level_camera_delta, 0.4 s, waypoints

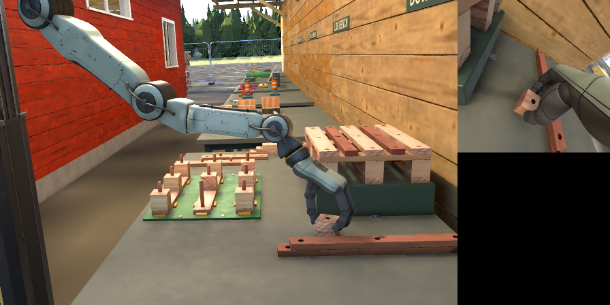R 229 411 997, 0 100 0, 88 0 -48, 46, tips 19 23 149, 27 88 151, 5 88 151, -16 84 146. Base. Camera 459, -1 22 97, 100 5 0

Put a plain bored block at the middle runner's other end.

R499495501500500500483t504536489i500480494m501489496r500499500 B500500500
